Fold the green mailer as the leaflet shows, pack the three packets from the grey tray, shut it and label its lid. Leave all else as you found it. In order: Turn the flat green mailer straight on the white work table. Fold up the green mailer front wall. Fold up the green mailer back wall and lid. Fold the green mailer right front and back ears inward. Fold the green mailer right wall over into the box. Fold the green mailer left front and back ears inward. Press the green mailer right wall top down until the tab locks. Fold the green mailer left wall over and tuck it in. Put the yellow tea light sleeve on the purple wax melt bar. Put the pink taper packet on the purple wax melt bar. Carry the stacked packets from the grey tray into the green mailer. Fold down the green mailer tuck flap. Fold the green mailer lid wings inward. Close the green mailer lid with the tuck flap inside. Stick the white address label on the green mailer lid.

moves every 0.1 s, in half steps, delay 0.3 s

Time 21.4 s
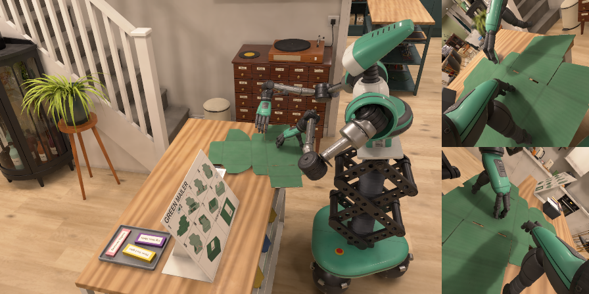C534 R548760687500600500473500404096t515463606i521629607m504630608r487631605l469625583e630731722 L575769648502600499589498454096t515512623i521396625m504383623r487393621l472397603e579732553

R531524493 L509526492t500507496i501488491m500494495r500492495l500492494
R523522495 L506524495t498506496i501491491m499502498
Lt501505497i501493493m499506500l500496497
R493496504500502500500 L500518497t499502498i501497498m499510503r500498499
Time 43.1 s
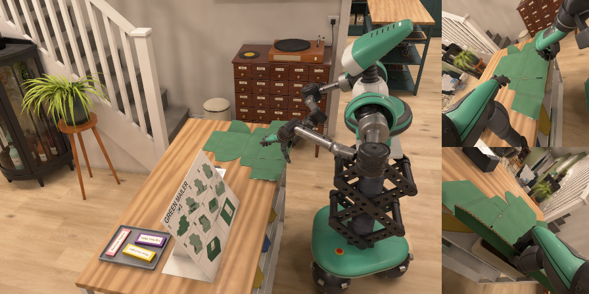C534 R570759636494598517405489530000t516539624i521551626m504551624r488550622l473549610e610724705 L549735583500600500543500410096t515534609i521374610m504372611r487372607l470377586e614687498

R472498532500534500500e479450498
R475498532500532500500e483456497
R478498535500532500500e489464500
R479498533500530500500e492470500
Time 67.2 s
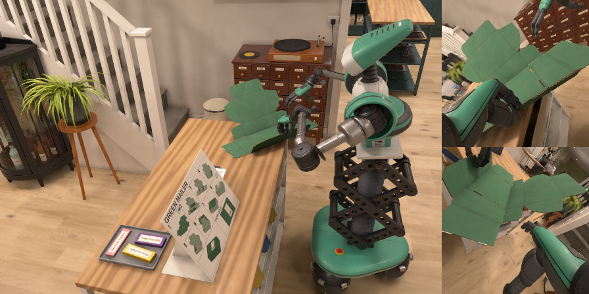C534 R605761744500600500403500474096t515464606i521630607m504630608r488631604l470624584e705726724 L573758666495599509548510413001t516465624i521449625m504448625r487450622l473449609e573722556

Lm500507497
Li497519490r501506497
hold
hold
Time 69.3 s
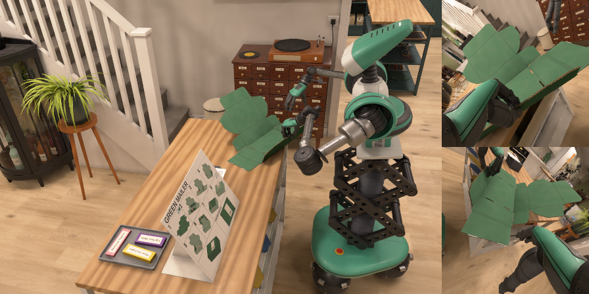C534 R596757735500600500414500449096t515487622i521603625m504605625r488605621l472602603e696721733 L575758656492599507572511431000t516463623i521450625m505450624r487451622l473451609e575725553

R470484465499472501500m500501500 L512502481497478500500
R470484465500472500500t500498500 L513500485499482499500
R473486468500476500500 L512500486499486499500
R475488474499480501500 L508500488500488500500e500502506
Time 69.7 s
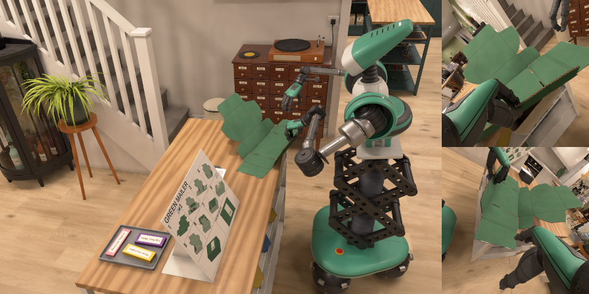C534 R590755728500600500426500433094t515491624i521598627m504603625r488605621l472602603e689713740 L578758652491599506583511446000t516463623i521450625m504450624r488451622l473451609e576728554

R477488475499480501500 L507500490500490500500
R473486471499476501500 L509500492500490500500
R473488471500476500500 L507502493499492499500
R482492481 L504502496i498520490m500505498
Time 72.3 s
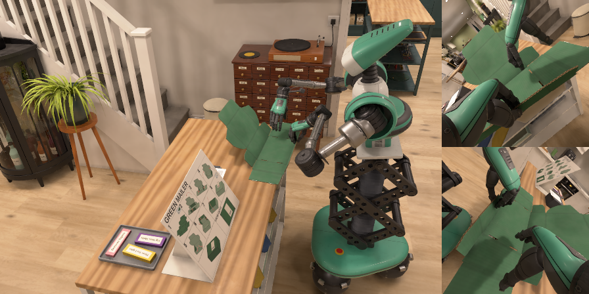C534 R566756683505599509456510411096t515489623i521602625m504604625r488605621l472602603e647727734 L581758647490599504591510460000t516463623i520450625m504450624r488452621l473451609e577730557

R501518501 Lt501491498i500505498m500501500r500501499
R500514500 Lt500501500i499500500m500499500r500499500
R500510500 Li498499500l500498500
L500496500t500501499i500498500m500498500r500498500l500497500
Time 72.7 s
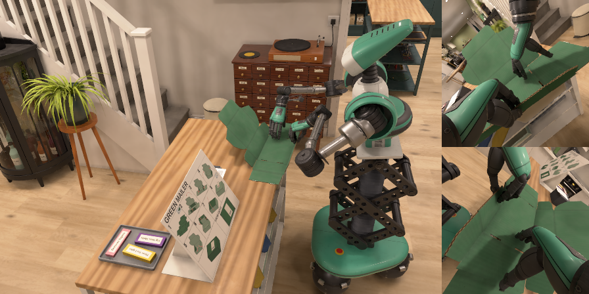C534 R566766682505599510456511411096t515489623i521602625m504604625r488605621l472602603e647731731 L581758647490599504591510460000t516463624i522450625m504450625r488452621l473451609e577730557

L499462499t500501500i500497500m500497500r500497500l500496500
L497426497500506500500t500502500m500497500r500497500
L486424494499518499500t500507500i499489500m500489500r500489500l500490500
L472446490496532496500t499514499i500485500m500488500r500485501l500485500
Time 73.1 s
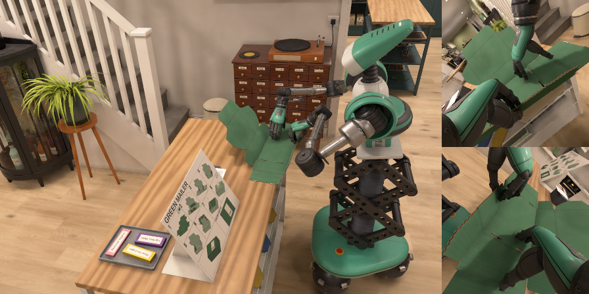C534 R566767682504599509456510411096t515489623i521602625m504604625r488605621l472602603e647731731 L581758647491599504591510460003t516466624i521448625m504448625r488450621l473449609e577730557

L464470487495538494500t499516500i500483500m500484500r500483500l500479500e491462443
Rm499500501 L464480487495540494500t500516500i501481500m500482501r500483500l500479500
L465486486495540494500t500516501i500481500m500481501r500481500l499479500
Rm499501501 L464486487496540493500t500517501i500482500m500482501r500485501l501484499
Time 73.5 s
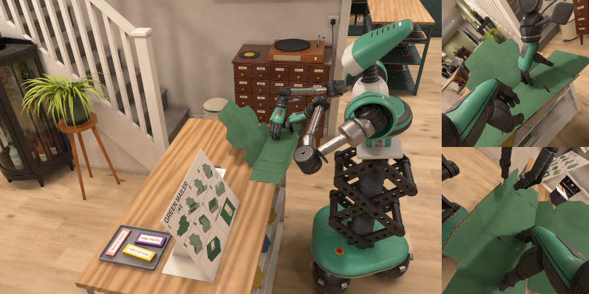C534 R566768682504600509456510411096t515489623i521602625m504604625r488605621l472602603e647731731 L578745646493600503584508446026t515477624i520435625m504436624r488436622l473436609e575725555

L464488487496540493500t500516500i500483500m500481500r500480500l501487497
L465490489496540496500t500516498i500485500m500481499r500480499l500488495
L465492492496540496500m500486499r500484499l500491496
L466496493496540496500t500505500i500495500l499493496
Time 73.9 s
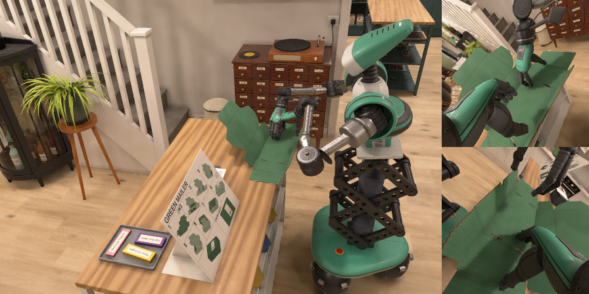C534 R566767682504600509456510410096t515490624i521602625m504604625r488605621l472602603e647731731 L571742643498600500566502425072t515498625i521411626m504412626r488414623l472409609e574719544

Rm499502500 L468502495496540496500i500497499
L470508495496540498500
L472514499496540498500
L474518502496540498500
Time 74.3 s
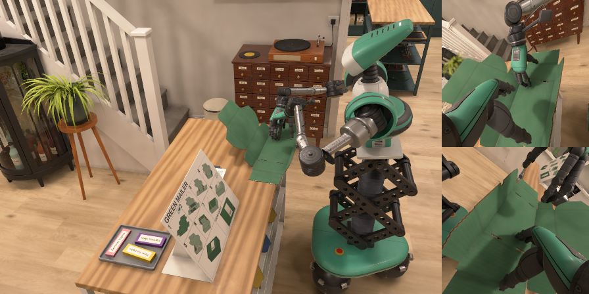C534 R566767682504600509456510410096t515489624i521602625m504604626r488605621l472602603e647731731 L564741641500600497542497409096t515511623i521397625m504396625r488395622l472399604e575715539

L476522503497540500500
L476524503497540500500
L477526505497540500500
L477526505497542500500
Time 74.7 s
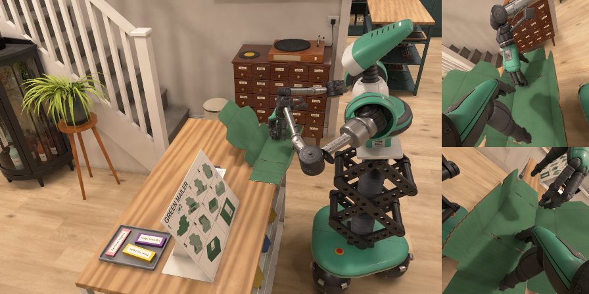C534 R566767682504600509457510410096t515489624i521602625m504604625r488605621l472602603e647731731 L559744641500600494515494401096t515510623i521400626m504395625r488395622l472400605e575715539

L477534505497542500500
Rm499502500 L479544503497538500500
L483566502497528500500e499514520
L490582501499516501500e507520510
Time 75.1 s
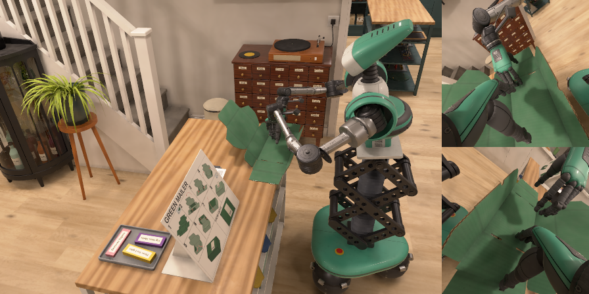C534 R566767682504600509457510410096t515489624i521602625m504604625r488605621l472602603e647731731 L554749642499600492486492401096t515510623i521400626m504395625r488395622l472400605e573716543

L496568498
L499540499
R500504500501500499500m499502500 L500522500500500500500
L500522500
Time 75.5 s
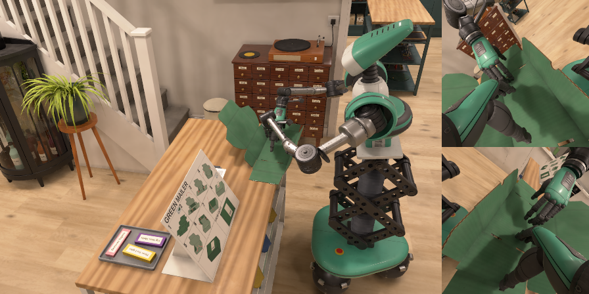C534 R566767682504600509457510410096t515489624i521602625m504604625r488605621l472602603e647731731 L551763642497600491470490405096t515510623i521400626m504395625r488395622l472400605e573719547

L500522500
R503498503 L499522499
R511474515499502499500
R520448530497502500500m500501500 L500520497i501495499m500499502
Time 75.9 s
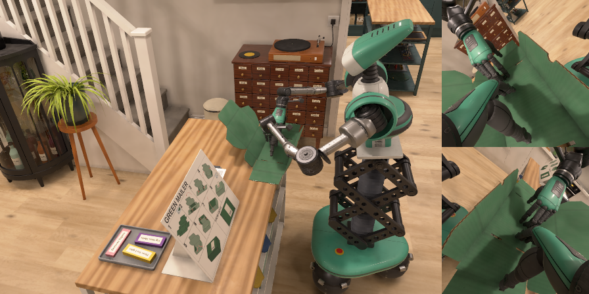C534 R566767682504600509457510410096t515489624i521602625m504604625r488605621l472602603e648731731 L551767642497600491469491405096t515510623i521400626m504396625r488395622l472400605e574721548

R536448557494506503500m501499500 L500518497i501494498m499499502
R551462573490508504500 Li500494498
R561474583488508505500 Li500498499m499498502
R557478578490508504500m500499500 Li500501500
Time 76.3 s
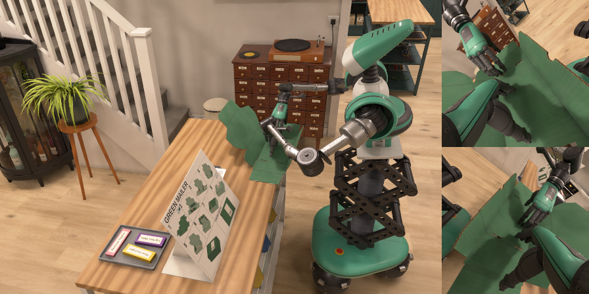C534 R569761685503600508456508411096t515489624i521602625m503606625r488605621l472602603e650729733 L551768643497600494469494405096t515510624i521398625m505397624r488395622l472400605e575722547

R534486551 Lm499497503
R511494520497502500500
Lm499496502
hold
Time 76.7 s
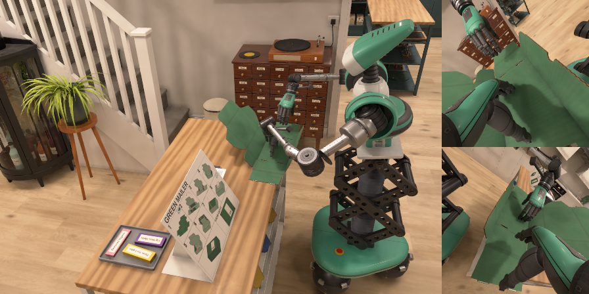C534 R580755701500600501450501413096t515489624i521602625m504605625r488605621l472602603e668718742 L552768643497600495469494405096t515510624i521395624m504397625r488395622l472400605e575722547

Lm498496501
hold
Lm498495501
R497502503
Lm498495500
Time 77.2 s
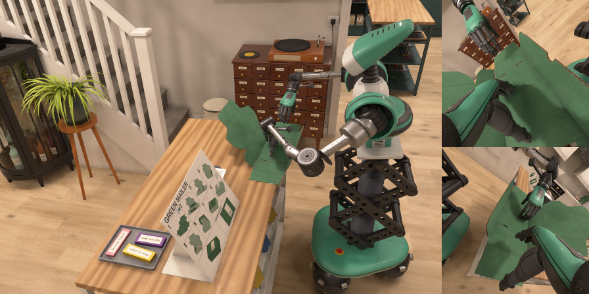C534 R581755701500600500450500413096t515489624i521602625m504604625r488605621l472602603e671715743 L551768643497600495469494405096t515510624i521396624m504397626r488395622l472400605e575722547

R497502503 Lm498494500
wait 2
R521502516e526462511 L499522499
R544500530 Lm498494500
R560500535497498500500 L501524499
R553504516496496501500e526312514
R541508500496498501500e503326500 Lm497493501
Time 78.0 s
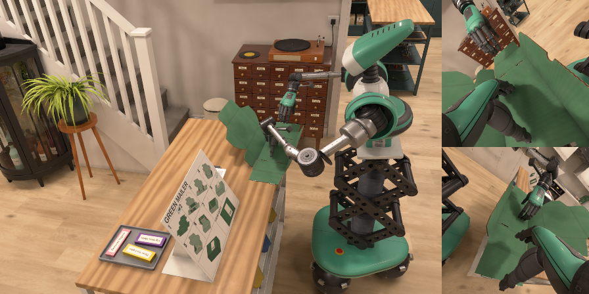C534 R582755702500600500450500413096t515489624i521602625m504604625r488605621l472602603e672713743 L551768642497600495469494405096t515510624i521396624m505396625r488395622l472400604e575722547

R535510497496500501500 Lm498492501
R536510494494500503500
R543512493494500503500
R563518482490498504500 Lm498493501
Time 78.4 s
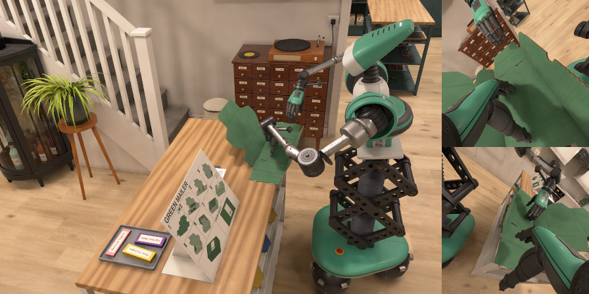C534 R593756705498600498452498412096t515489624i521602625m504604625r488605621l472602603e679681746 L552768643497600495469495405096t515510624i521396624m504397625r488395622l472400604e575723546

R579524470486496505500 L499524499m498492501
R584530458486496505500
R574534448488498505500
R541540432491498503500 Lm498491500
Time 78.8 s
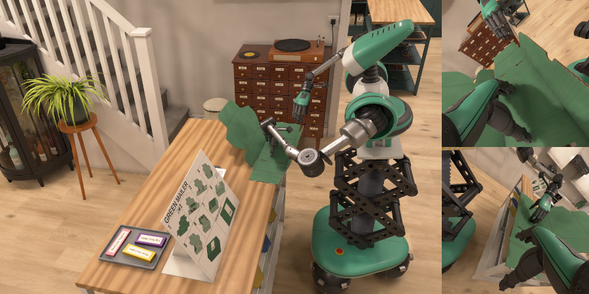C534 R602758703496600494453493412096t515489624i521602625m504604625r488605621l472602603e683670743 L552768642497600496469495405096t515510624i521396624m504397625r488395622l472399604e575723546

R504540425
R473518454
R459490494
R451478521 Lm497491500
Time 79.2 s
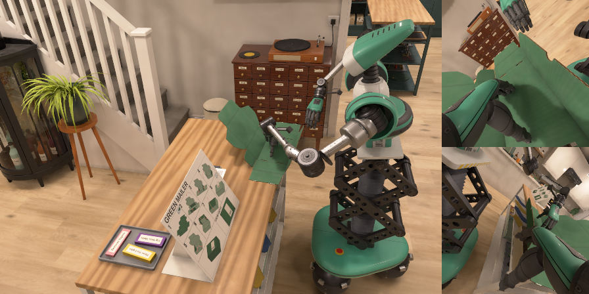C534 R617764692492599486455484412096t515489624i521602625m504604625r488605621l472602603e688667740 L552768642497600496469495405096t515510624i521396624m504396625r488395622l472399604e575723546

R450480522
R447486519
R444490514500498500500 Lm497491500
R442490505501496499500
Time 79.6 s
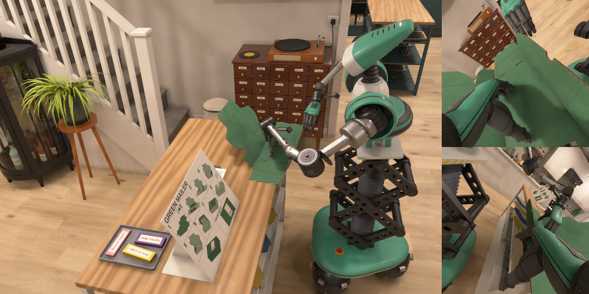C534 R610765687492599485455483412096t515489624i521602625m504604625r488605621l473602603e684673743 L551768642497600496469495405096t515510624i521396624m504396625r488395622l472399604e575723546

R442488496504494499500l498503499
R442484491506492497500
R445482488507492496500 Lm497490500
R451478480512492495500l498502499e455604490 Ll500498499
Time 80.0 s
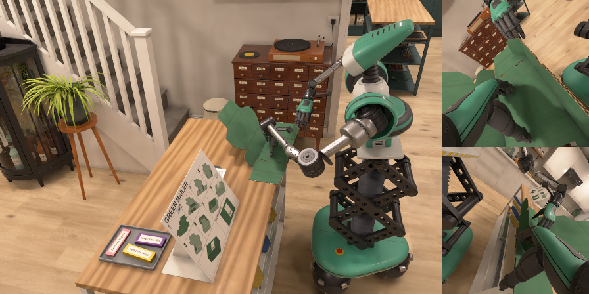C534 R600762689493599486456484411096t515489624i521602625m504604625r488605621l473602604e681683746 L551768642497600496469495405096t515510624i521396624m504396625r488395622l472399604e575723546

R456476470514492495500l499501500e441586487
R456478464514490495500l501499501
R457484466512490495500m500503499
R467492462509492497500
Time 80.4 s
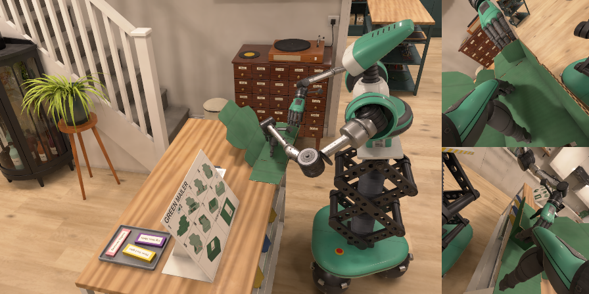C534 R590758687496600491461490409096t515489624i521602625m504603626r488604621l471604602e675705745 L551768642497600496469495405096t515510624i521396624m504396625r488395622l472398604e575723546

R480498458504496499500i500504499m500501500
R499506452 L500524500m497489499
R506512459i500504498
R485510495500502500500i501504499
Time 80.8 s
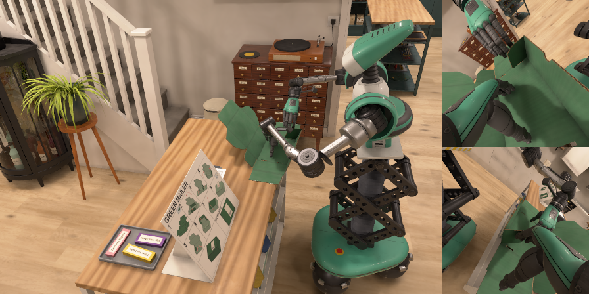C534 R582755680500600499466499406096t515489624i521601626m504605625r488605621l472603603e661718741 L551768642497600496469495405096t515510624i521396624m504396625r488395622l472397603e575723546

R455504537500504500500t500505501i501497500m500497500r500496500
R442500567500508500500t500511501i500492501m500491500r500491500l500496502
R450500579500512500500t500514501i500492501m500488500r500487500l500493503
R469500587500516500500t500511500i500490500m500488500r499487500l500495503
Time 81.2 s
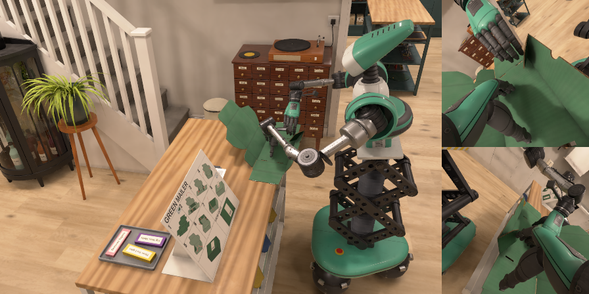C534 R582756673500600500466500406096t515489624i521605624m504605625r488605621l472603603e657722739 L551768642497600496469495405096t515510624i521396624m504395625r488395622l472397603e575723546

R481502591499518501500t500510499i500488500m500488500r499487500
R488506587487516507500t500510499i500488500m500488500r500488500l500499501
R487510580477512510500t500505500i500489500m500490500r500495500l500497502
R483512576471512513500t500504500i500495500m500495500r500496500l500492503
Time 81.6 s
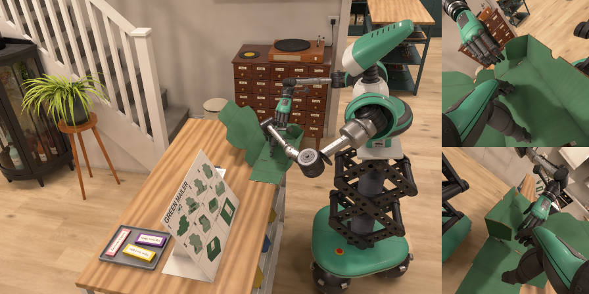C534 R572755687500600500459500409074t515504625i521594625m504592625r488591621l472597606e656721739 L551768642497600496469495405096t515510624i521396624m504395625r488395622l472397603e575723546

R473514571470512512500t500500501i499500500m499500500l500490503
R455520558470510500500t500508500i500497500m500499500l500488501
R436524543472510488500t500501500i500498500l500497500
R422524531474508481500t500503500i500497500m500498500l500496500 Lm497490500
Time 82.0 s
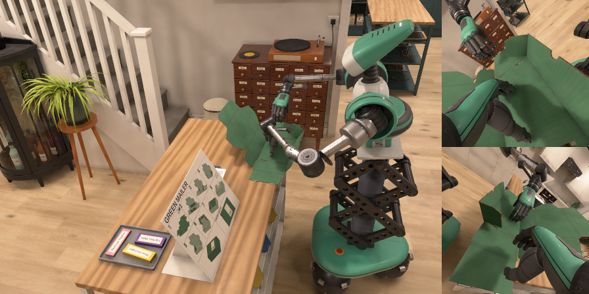C534 R570756703493599487451486414053t515512624i521580625m504580625r487581621l472593608e664718742 L551768642497600496469495405096t515510624i521396624m504395625r488395622l472397603e575723546

R418524527474508478500t500499500i500499500
R420526525475508476500l500497500
R426524523477508478500
R451516515486506485500
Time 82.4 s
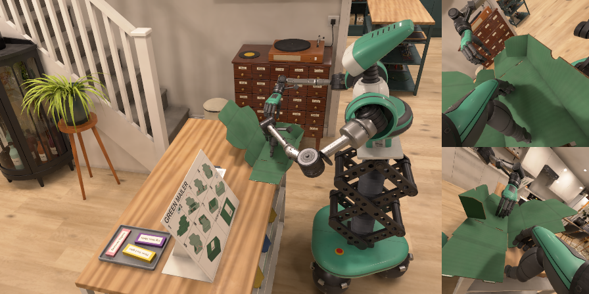C534 R559760712496595468444471422048t515516625i521578625m504579625r487579621l472584609e654725737 L551768642497600495469495405096t515510624i521396624m504396625r488395622l472397603e575723546

R479508506
Lm496489500
hold
hold
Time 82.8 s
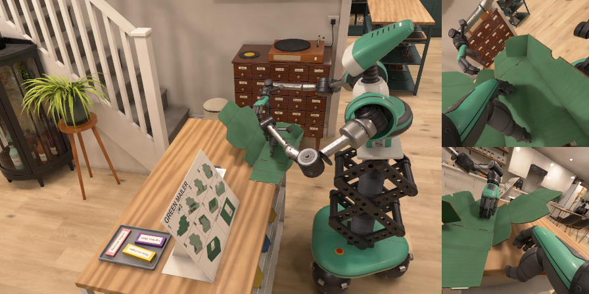C534 R546764715507588453436467430047t515516625i521578625m504578625r487579621l472581609e633726728 L551768642497600496469495405096t515510624i521396624m504396625r488395622l472397603e575723546

hold
hold
R496504504
hold
hold
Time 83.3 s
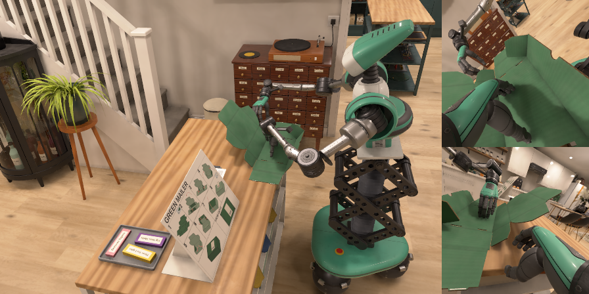C534 R546764715507588453436468430047t515516625i521578625m504578625r487579621l472581609e633725728 L551768642497600496469495405096t515510624i521396624m504396625r488395622l472397603e575723546

hold
R491506487
R483510470
R479512460e492504491 Lm497488499
R483510464500500503500
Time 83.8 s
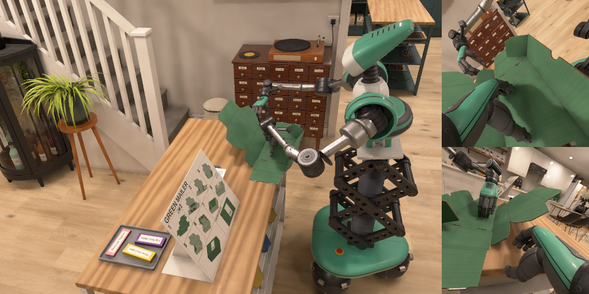C534 R546764715507588453436468430047t515516625i521578625m504578625r487579621l472581609e632725728 L551768642497600496469495405096t515510624i521396624m504396625r488395622l472397603e575723546

R498504474505500514500
R516500485509500527500
R527494494513500534500
R527494494514500536500
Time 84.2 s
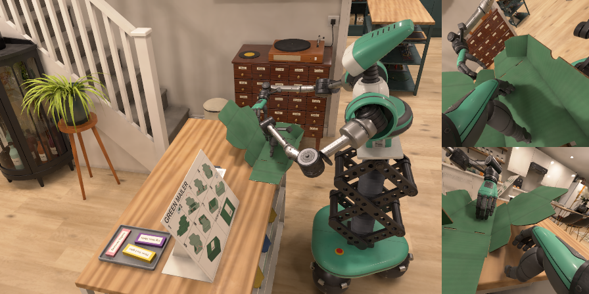C534 R543765708506588454436468430047t515516625i521578625m504578625r487579621l472581609e632726727 L551768642497600496469495405096t515510624i521396624m504395625r488395622l472397603e575722546

R524494494514502536500
R521496494513502534500i501500500
R523496495513504534500
R527496494513508532500e577496516
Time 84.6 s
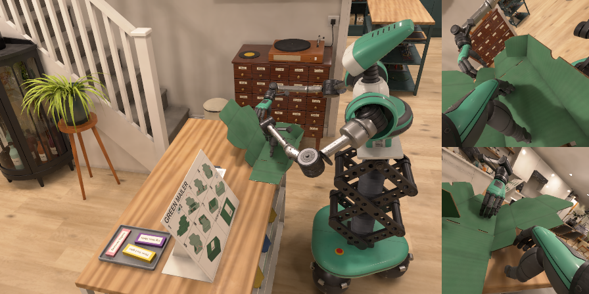C534 R546764706487591462444461427048t515516625i520578625m504578625r487579621l472581609e645730731 L551768642497600496469495405096t515510624i521396624m504396625r488395622l472397603e575722546

R537498490513516529500e588484519
R544500483513522523500
R548500475516528515500
R544496468518530508500
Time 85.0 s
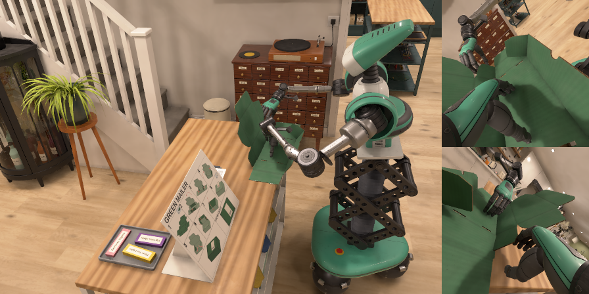C534 R551763704464589472451456425048t515516625i521579625m504578625r487579621l472581609e660731734 L551768642497600496469495405096t515510624i521396624m504396625r488395622l472397603e575723546

R534490460521524502500
R526486454521516497500
R511482457522510491500
R497478462522506482500
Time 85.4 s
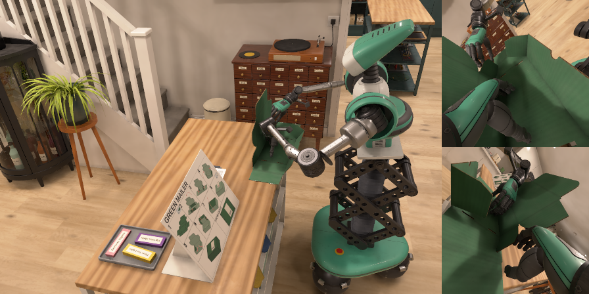C534 R559761700450586490443459429047t515516625i521578625m504578625r487579621l472581609e677721739 L551768642497600496469495405096t515510624i521396624m504396625r488395622l472397603e575722546

R483476467522502474500i500502500
R476476468520498468500
R471478472515494467500 Lm497489498
R465480478510490464500
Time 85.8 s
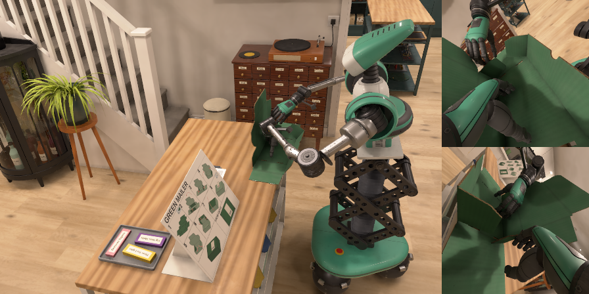C534 R563758692454589508435473429047t515516625i521577625m504578625r487579621l472581609e675717741 L551768642497600496469495405096t515510624i521396624m504395625r488395622l472397603e575722546

R459484486507488463500
R457486489506488462500
R452490490501490463500 Lm497489500
R444498487496494463500i500499500m501502500
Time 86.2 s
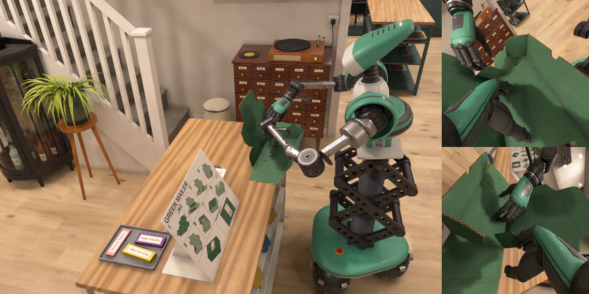C534 R559753686475595518433496425047t515516625i521578625m504578625r487579621l472581609e657727736 L551768642497600495469495405096t515510624i521396624m504395624r488395622l472397603e575723546

R461506493492500477500
R497510503496504504500m501503501 Lm497489500
R532512514498508527500m500503501
R547512519500508535500m500503501
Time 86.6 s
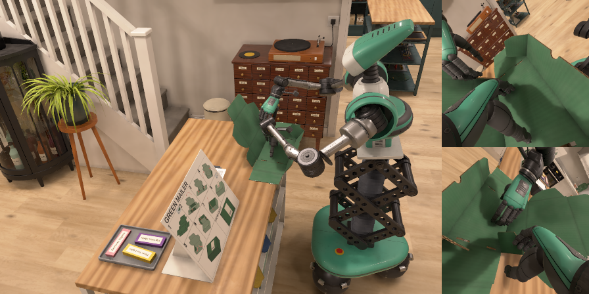C534 R551751684499598517440513421047t515516625i521579625m504576625r487579621l472581609e635727728 L551768642497600495469495405096t515510624i521396624m504395624r488395622l472397603e575722546

R547512519500508535500 Lm496489500
R545512519500508535500m500501500 Lm497489500
R546510526496508534500
R552504542492508532500m500499500 Lm497489500
